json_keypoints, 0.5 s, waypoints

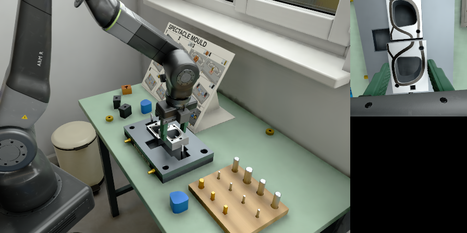R 412 -231 83, 7 16 -99, 91 -41 0, 58. Camera -166 -630 611, 69 47 -56, 56 -83 0
{"arm": {"points": [404.3, -249.8, 200.9, 377.1, -215.2, 82.7, 447.9, -246.8, 82.7]}}

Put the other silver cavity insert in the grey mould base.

{"arm": {"points": [403.2, -250.1, 195.2, 381.5, -217.0, 77.0, 443.1, -244.6, 77.2]}}
